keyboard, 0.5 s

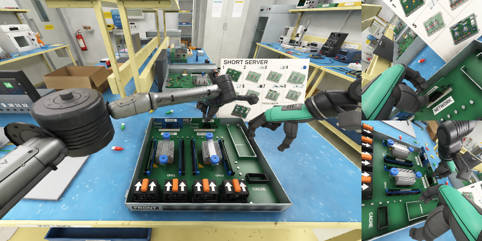R 261 303 287, 0 100 -1, -77 1 64, 65, tips 15 6 125, 24 87 125, 6 87 126, -10 40 66, -21 39 59. L 110 344 459, -14 99 10, -5 9 -99, 10, tips 15 -34 124, 24 -59 125, 6 -60 125, -10 -42 63, -22 -40 56. Base. Camera 431, 0 62 79, 100 0 0

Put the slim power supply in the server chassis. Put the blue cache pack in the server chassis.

R> a86 r1 w12 q14 L> a73 r29 s16 k3 q1 l10 x1 ring 0 1 1 little 1 0 1
